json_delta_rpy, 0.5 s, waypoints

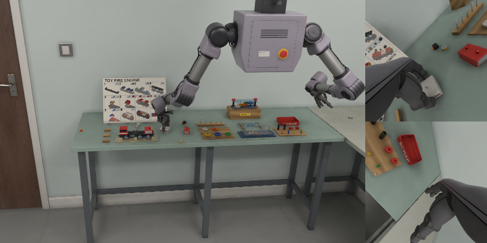R 321 -551 192, -23 -61 -76, 95 2 -30, 96, tips 15 -12 123, 26 105 124, 5 106 125, -16 106 122, -40 102 103. L 452 427 22, -1 0 -100, -94 34 1, 45, tips 15 -16 124, 23 -76 126, 5 -76 125, -11 -40 60, -27 -38 55. Base. Camera -1591 606 934, 91 -13 -39, -13 -99 2

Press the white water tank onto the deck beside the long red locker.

{"right": {"thumb": {"thumb_x": 0.0, "thumb_y": 0.1, "thumb_z": 0.0}, "index": {"index_x": 0.0, "index_y": -0.1, "index_z": 0.0}, "ring": {"ring_x": 0.0, "ring_y": -0.1, "ring_z": 0.0}}, "left": {"position": {"x": 0.1, "y": 0.2, "z": 26.5}, "grip": 0.32, "thumb": {"thumb_x": 0.7, "thumb_y": -13.1, "thumb_z": -1.9}, "index": {"index_x": -1.0, "index_y": 6.7, "index_z": -0.8}, "middle": {"middle_x": 0.0, "middle_y": 7.7, "middle_z": -1.9}, "ring": {"ring_x": 0.0, "ring_y": -1.0, "ring_z": -3.4}, "little": {"little_x": 0.0, "little_y": -1.0, "little_z": -2.3}}}
